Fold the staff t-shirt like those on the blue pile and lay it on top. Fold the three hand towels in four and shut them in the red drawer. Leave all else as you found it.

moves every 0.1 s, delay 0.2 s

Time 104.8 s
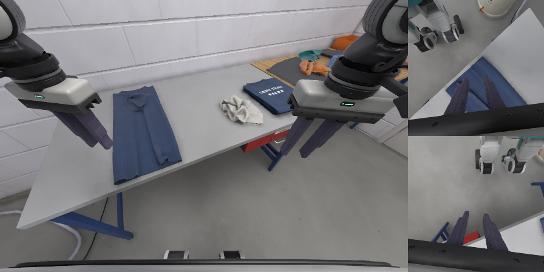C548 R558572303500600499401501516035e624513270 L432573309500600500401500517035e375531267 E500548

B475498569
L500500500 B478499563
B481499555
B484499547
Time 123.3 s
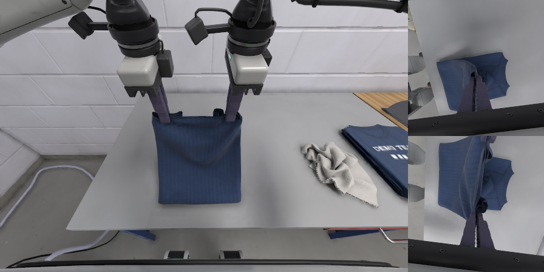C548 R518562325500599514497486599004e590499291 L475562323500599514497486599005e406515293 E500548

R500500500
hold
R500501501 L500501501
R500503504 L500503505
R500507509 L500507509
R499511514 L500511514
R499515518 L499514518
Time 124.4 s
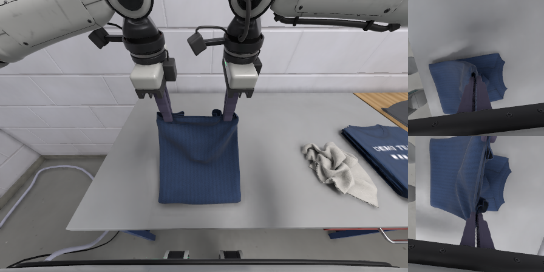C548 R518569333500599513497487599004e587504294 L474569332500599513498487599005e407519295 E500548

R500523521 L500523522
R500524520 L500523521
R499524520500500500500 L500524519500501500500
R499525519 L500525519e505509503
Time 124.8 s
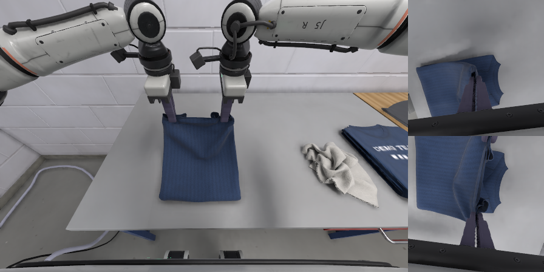C548 R518579342500599514498486599004e584509298 L474579342500599513498487599005e410524297 E500548

R500526518500500500500 L499526518500500500500
R500526517 L500526517
R500527516499500500500 L500528516500500500500
R500528516 L500528516499500500500
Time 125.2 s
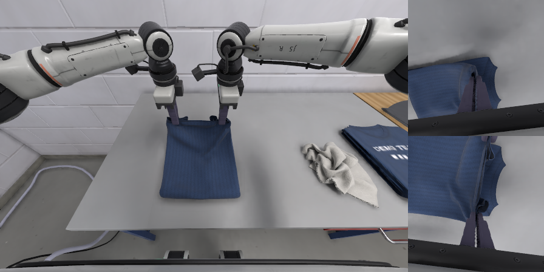C548 R517590351500599513498487599004e580516301 L474590350500599513499487599005e413529299 E500548

R500529515499500500500 L500528515
R500528514 L500528514500500500500
R500525512499500501500 L500525512499500500500
R500521509498500500500 L500521509498500500500
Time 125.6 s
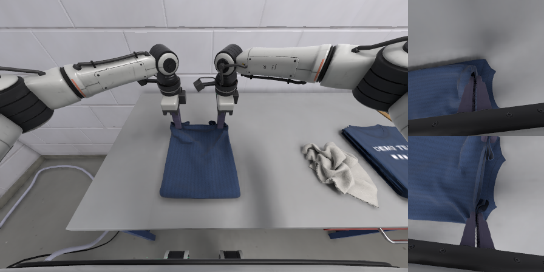C548 R517604359500599510498490599004e574526305 L474604358499599511499489599005e418537301 E500548

R500516507498500500500 L500516506498500500500
R500511505499500500500 L500511505
R500505502 L500506503
L500501501500500500500
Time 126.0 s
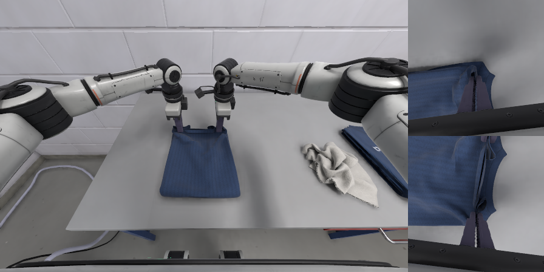C548 R517612362500600507498493600004e570531305 L474612361499600508498492600005e422541302 E500548

hold
hold
L500500500
R500500501499500500500
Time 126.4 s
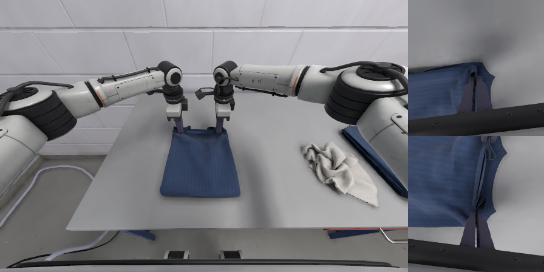C548 R517613363500600507498493600004e570532306 L474613362500600507498493600005e423542302 E500548

R500502503498500500500 L500502502498500500500
R499505504496500500510 L500505504496500500510
R499504506496500500508 L500504506496500500508
R500501507498500500518 L500501508497500500518
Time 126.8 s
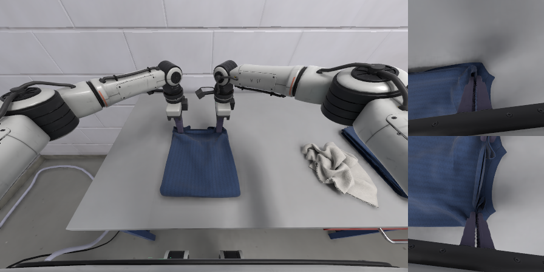C548 R517614364500600505499495600004e568533306 L474614363500600505498495600005e424542303 E500548

R500500508498500500500 L500500508498500500500
R500500508498500500517 L500500508498500500517
R500499509 L500499509
R500498509500500500511 L501498508500500500506
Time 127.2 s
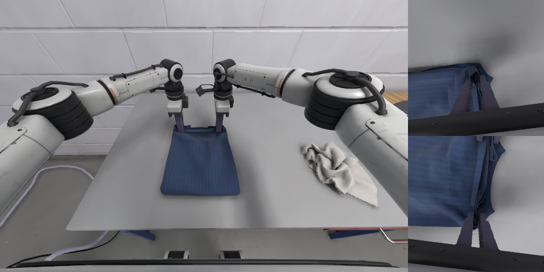C548 R517615367500600500499500600014e562536306 L474615366500600500498500600029e430542304 E500548

R500497508 L500497508
R500496507 L499496508
L500497505
R500499502
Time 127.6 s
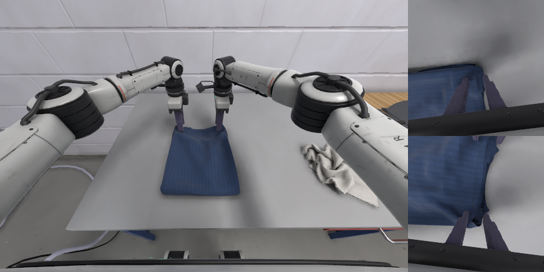C548 R517613371500600500499500600036e554537306 L474613370500600499498501600035e438542304 E500548

hold
hold
hold
R500484500500500500504 L500483500500500500505
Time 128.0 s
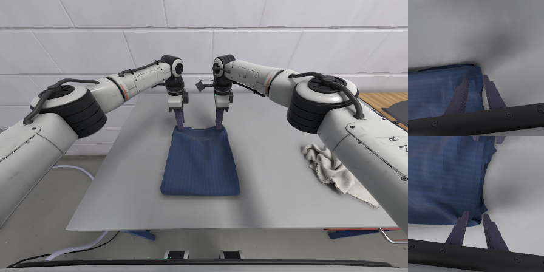C548 R517613371500600500499500600036e553537306 L474613370500600500498500600035e438542304 E500548

R500467499500500500506 L500467499500500500506e496480501
R500462492 L500463492
R500467484500500500507 L500467483500500500508
R501471474 L500470474
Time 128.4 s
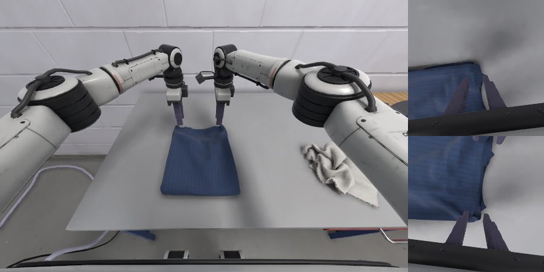C548 R517604371500600500499500600036e554533306 L474604370500600500498500600035e437537305 E500548

R500474465e536474495 L500473466
R500481461e533477493 L500481462
R500489461499500500503 L500489462
R501495463 L500496462
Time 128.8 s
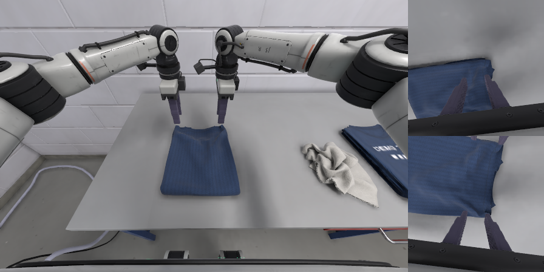C548 R517591358500600501499499600043e568522305 L474591358500600501498499600043e424531303 E500548

R500498464 L501499463499500500504
R500501463 L501501463e482499493
R500502463 L501502463e484497493
R500502462 L500502462
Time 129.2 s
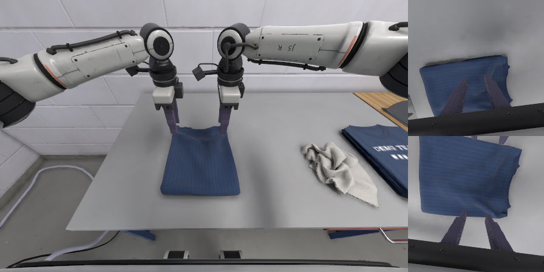C548 R518589340500600501499499600046e582516301 L474589339500600501498499600045e411530298 E500548

R500502461499500500503 L500502461
R500502460 L500503460
R500503461e509494495 L501503460
R500503464e507493495 L501503464
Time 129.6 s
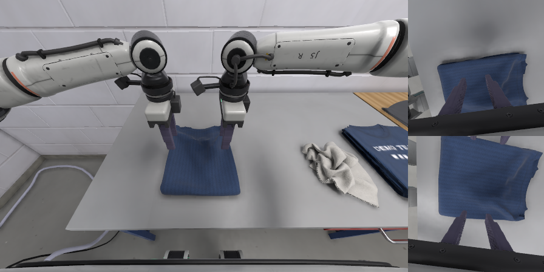C548 R518590325500600501499499600046e587514299 L474590324500600501498499600047e406529296 E500548

R500503469 L501504469499500500503
R501503476 L500504476
R500502484 L500502483
R500502491 L500501491
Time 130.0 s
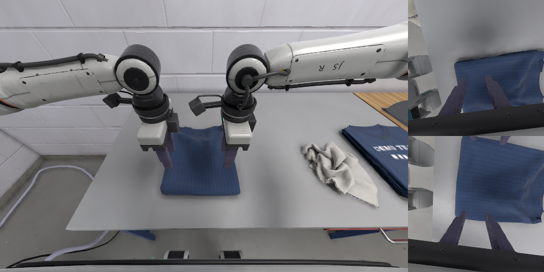C548 R518591310500600501499499600049e591512297 L475591309500600501498499600047e402530294 E500548

hold
R500500500
hold
hold
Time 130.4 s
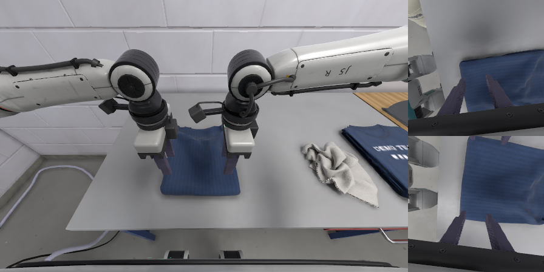C548 R518592306500600500499500600049e592512296 L475592306500600501498499600050e401531293 E500548

hold
R501504496501500500500 L501504496
R502508492502500500500 L501507492501500500497
R503511489503500500500 L502511488503500500500
R504514487503500500497 L502515487504500500500
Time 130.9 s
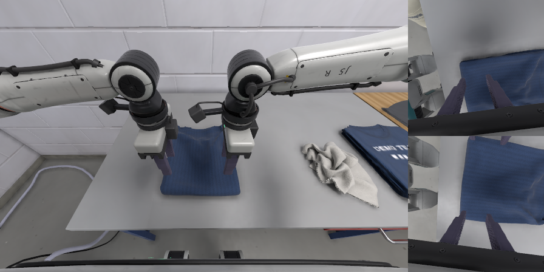C548 R518592306500600501499499600049e592512296 L475592305500600500498500600050e401531293 E500548

R504519486504500500500 L502519486504500500500
R504522486505500500500 L501521486505500500497
R503523488505500500500 L501523488505500500500
R502523490505500500500 L501524490505500499500
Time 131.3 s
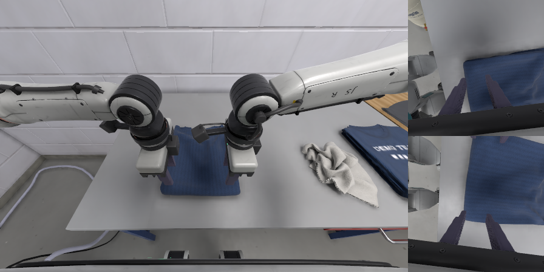C548 R520599301500600506499494600046e593513296 L475599300499600506498494600047e401534293 E500548

R501524493504500500500e493509506 L501525493504501499500e501510500
R500525495503500500500e493508506 L501524496503500500500
R500523498 L500522498
R500519498501499500500 L500520498501500500500
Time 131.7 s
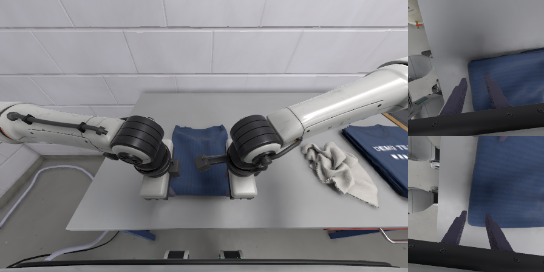C548 R521610296500599513499487599046e591517298 L476610295500599513499487599044e401539293 E500548

R500515500 L499515499
R500511500 L500511499
R501506500
L500502500
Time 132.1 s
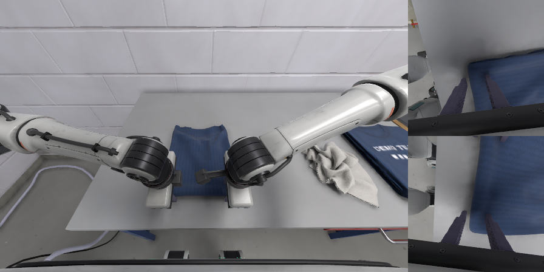C548 R521619295500599515498485599046e588522300 L476619294500599516498484599044e402544294 E500548

hold
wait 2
L500501500
R500501500 L500502501
L500503501
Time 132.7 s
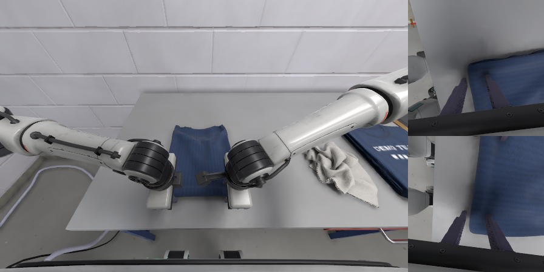C548 R521620295500599515498485599046e588523300 L476620295500599516498484599044e402544294 E500548

R500502500 L500503500
L500502500
L500502500
hold
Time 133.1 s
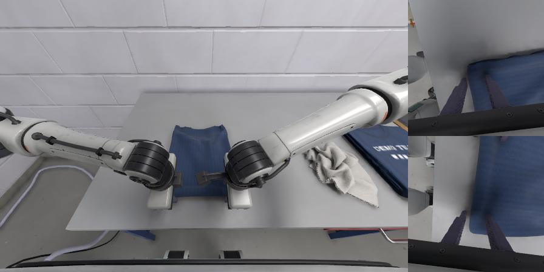C548 R521620295500599515498485599046e588523301 L476620295500599516498484599044e402545294 E500548

R500501501
R500502501 L500502500
R500502500500500500492 L500502501500500500493
R500501502 L500502502
R500501503500500500485 L500502503500500500487
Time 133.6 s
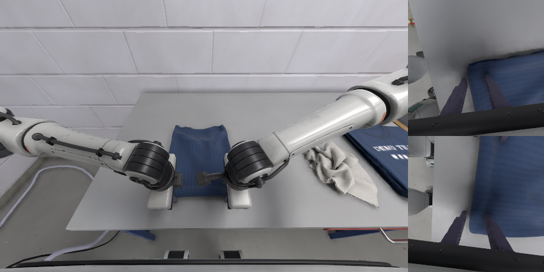C548 R521620296500599516498484599046e588523301 L476621295500599516498484599044e402545294 E500548

R500501504 L500502505
R500500504500501500487 L500502506500500500480
R500501504 L500502503
R500502504500500500490 L499502503499500500490
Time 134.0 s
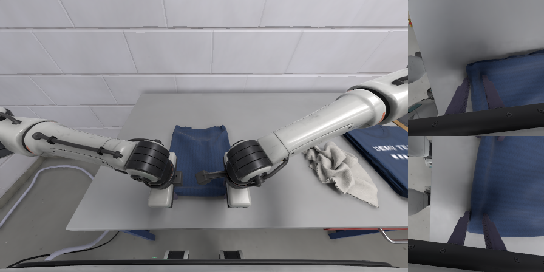C548 R521620297500599516498484599027e588523301 L476620296500599516498484599026e402545293 E500548

R500502504499500500490 L499502504500500500490
R500502504499500500493 L499502504500500500491
R500502504 L499502504499500500491
R501502504500500500494 L499503505
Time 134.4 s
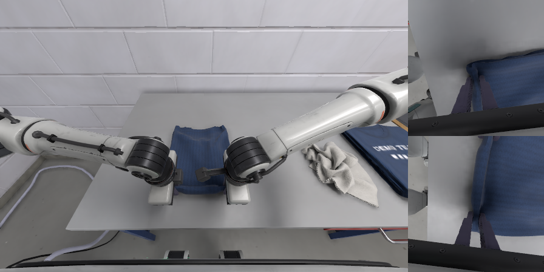C548 R521620298500599516498484599012e588523301 L476620298500599516499484599013e402545293 E500548

R501501504500500500494 L499503505
R501501505 L499502504500500501494
R501502505 L499502503500500501494
L499503502
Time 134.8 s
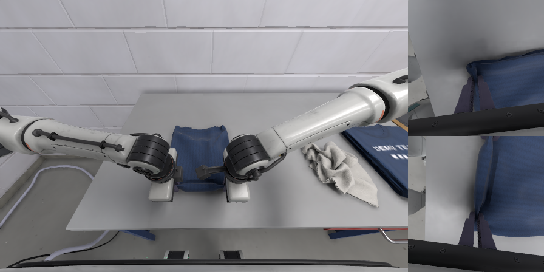C548 R521620300500599516498484599008e589523300 L476620299500599516499484599009e401544293 E500548

hold
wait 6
R500499502 L498499501
R500494502 L498495501
R501489502 L498490501
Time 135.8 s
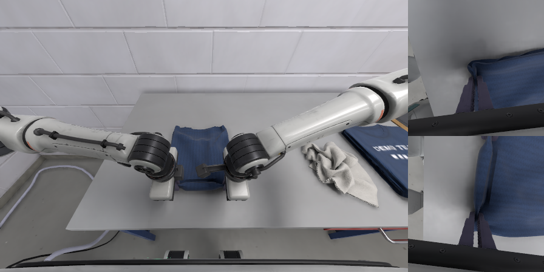C548 R521620300500599516498484599008e589523300 L476620300500599516499484599008e402544294 E500548

R501486501 L499486501501499500500
R500484501501500500500 L500485501
R500485501 L499486501
R501488501 L499488501501500501500
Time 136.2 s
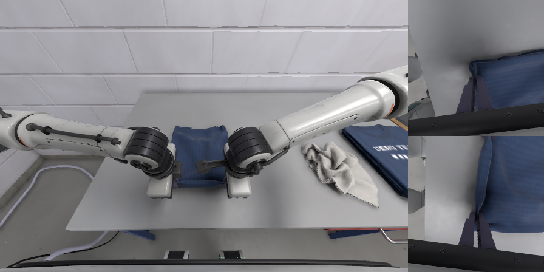C548 R521616301500599516498484599008e590520299 L476615300500599516498484599007e401542293 E500548

R500492501 L500492501
R500496501 L500496500500500500500
hold
hold
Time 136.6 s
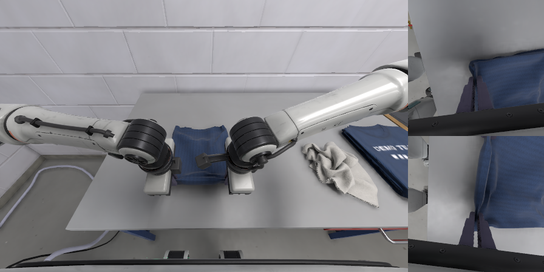C548 R521610301500599517498483599008e591517298 L476610300499598517498483598007e401539294 E500548

hold
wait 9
L500499500
R501495500501501500500 L500494501
R501488501 L500488502501500500500
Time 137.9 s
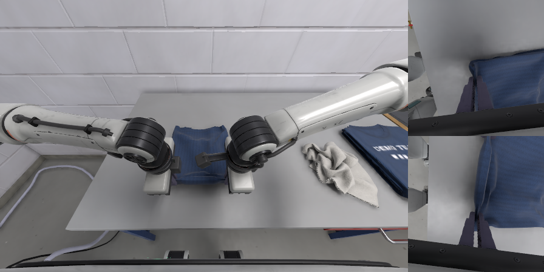C548 R521610301500599517498483599008e591517298 L476610300500599517498483599007e401539293 E500548

R500481503501500500500 L500482503502500500500
R500477505502500500500 L500477505
R500473506502500500500e503483493 L499472506502500500500
R500469507503500499500e502480492 L499469507503500501500
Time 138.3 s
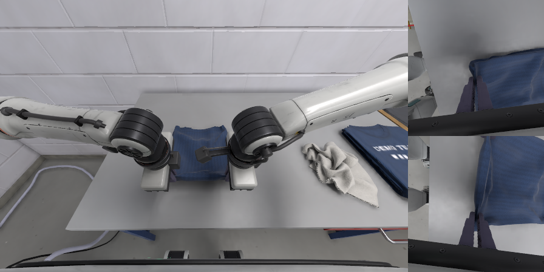C548 R521604302500598518499482598008e592515297 L476604301500598519498481598007e401536293 E500548

R499467509505500499500e502481492 L499468509505500501500
R499467511507500500500e502482491 L499468512507500500500
R498467512508500500500e501482491 L499467514508500500500
R498468512508500500500e500483491 L498468514508500500500
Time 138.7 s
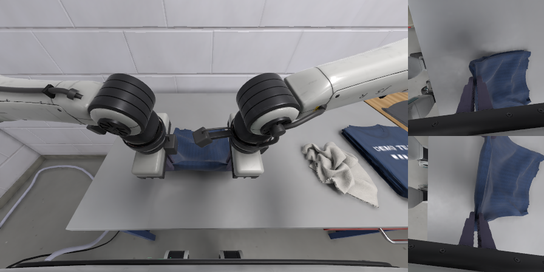C548 R521588306500597526499474597008e594505292 L475589306500596526498474596007e401527293 E500548

R497468513508500500500e499484491 L497468515508500500500
R497468514508500500500e498484491 L497468515508500501500
R496468513508500499500 L496468513508500501500
R495468513508500500500 L495468511508500500500
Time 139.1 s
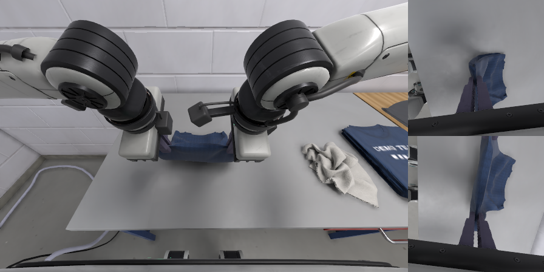C548 R520574312499593537499463593008e594498288 L474574312499593538498462593007e400520291 E500548

R494469513508499500500 L492468509508498500500
R493469513508498500500 L492469507508497501500
R492470513508496500500 L491470506508496501500e496478489
R490470513508495500500 L489470505508496501500e494473484
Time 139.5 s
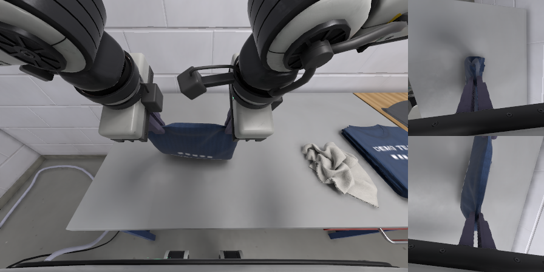C548 R517562317499588547498453588008e593494286 L472562316498588547497453588007e399515289 E500548

R488470514508495501500 L487469505508495501500e494476484
R486470514508495501500 L487471505508495501500e495479484
R487474512507496500500 L489475505507495501500e494481485
R489478510506497500500 L490478505506496500500e496486487
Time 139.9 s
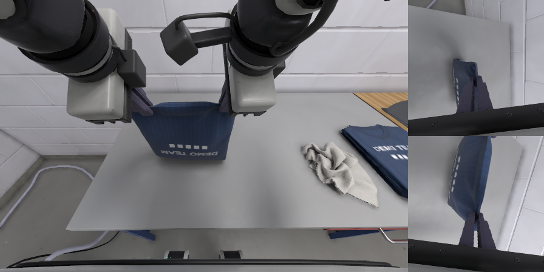C548 R512549323494582557492443582008e592490284 L467548318494582557492443582007e397505283 E500548

R491484508505497501500 L492483503504497500500
R494489506504498501500 L494489502503498501500
R497494503502499500500 L497494501
hold
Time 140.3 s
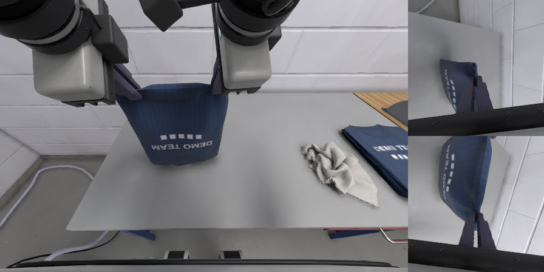C548 R508540327491578563489437577008e589487283 L463540320490577563488437577007e395499277 E500548

hold
hold
L500500500
hold
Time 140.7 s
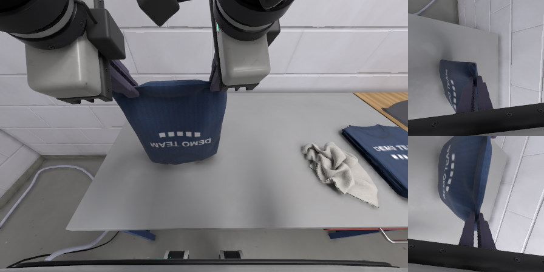C548 R507539327491577563488436576008e588487282 L462539320490577563488436576007e395499277 E500548

hold
hold
hold
hold
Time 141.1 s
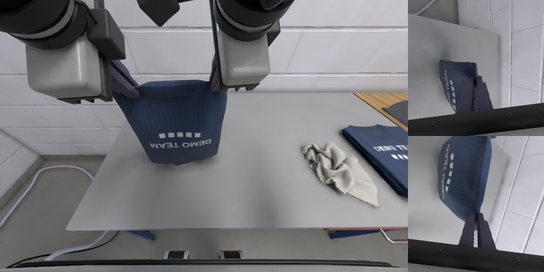C548 R507539327491577563488436576008e589487282 L462539320490577563488436576007e395499277 E500548

hold
hold
R498499502500498500500 L498499498501498500500e500495497
R495499503501496500500 L497499496501496500500e501491495
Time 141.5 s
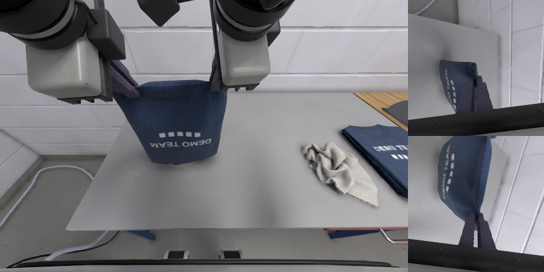C548 R507539327491577563488436576008e589487282 L462539320490577563488436576007e395499277 E500548

R493498504501494500500 L495498494500494500500e503489494
R490498505500492500500 L493498493500492500500e504488493
R487498507500491501500 L492498491501490500500e506484491
R486498507501490501500 L492498490501489501500e507481489
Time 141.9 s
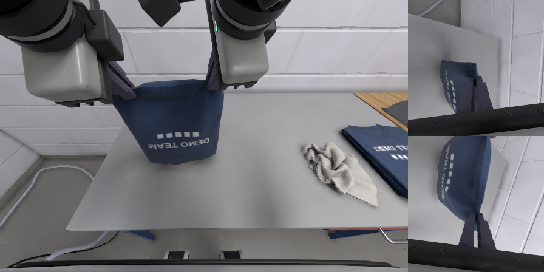C548 R505539329486577563483436575008e589488283 L461539318485576563483436575007e396496275 E500548

R486497507501489501500 L492497490500489501500e506480487
R485498507501489500500 L492498490500489500500e507481486
R485498507501489500500 L492498490500489500500e507482486
R484499506501489500500 L491498490500489500500e508483487
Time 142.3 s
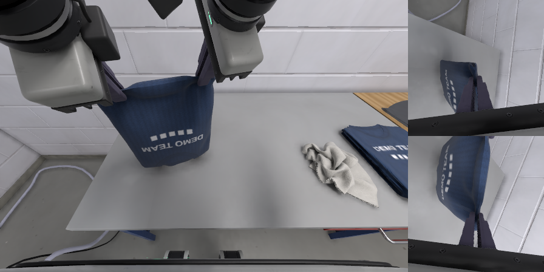C548 R498538332476576560472435571007e589491285 L457538314475576560472435570007e399488270 E500548

R485499506501489501500 L492498491501489500500e508487491
R484499505501489501500 L492499491501489501500e509491496
R484498506500489501500 L493499491500489501500e509493498
R484498506500489500500 L493498492500489500500
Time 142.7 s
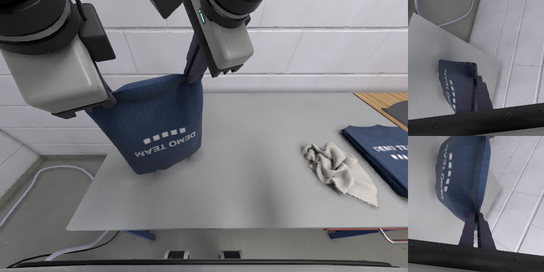C548 R492538335466576556461435565007e589494288 L454537310465575556460434564007e402481265 E500548

R484499505501489500500 L493499492500489500500
R483500504501489501500 L493499492501489501500
R484499505501489501500 L494499493501489501500e510490494
R484499505501489501500 L495500494500489500500e511487489
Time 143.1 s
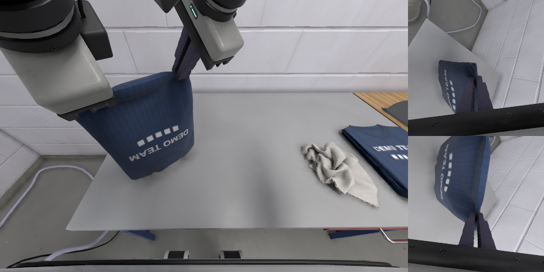C548 R484537337457575550451434557007e587497291 L450537306456575549450434556007e405478264 E500548

R484499504501489501500 L495499494500489500500e509490492
R483500504501489500500 L495499494500489500500e507495497
R483500504500490500500 L495500495500489499500e505497500
R483500503500490501500 L495501495500489498500
